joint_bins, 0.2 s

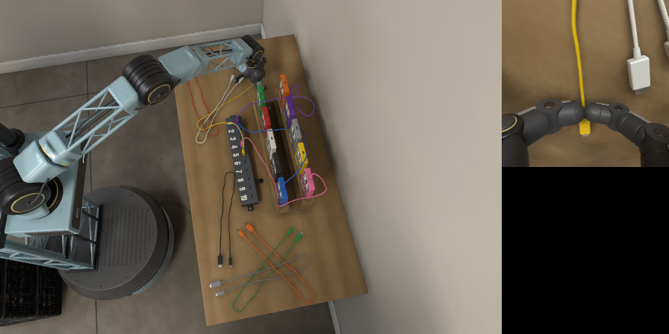R joints -33 72 8 51 -7 50 -82, 806 563 4, 8 12 -99, -52 85 6, 0, tips 0 -13 157, 30 124 158, 0 8 160, -30 124 157. Torso joints 514. Base. Camera 737 -374 1420, 2 35 -94, 100 -6 0

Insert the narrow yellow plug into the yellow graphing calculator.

130 127 131 127 129 130 124 1 128 128 128 128 124 132 128 127 128 128 125 130 128 128 128 128
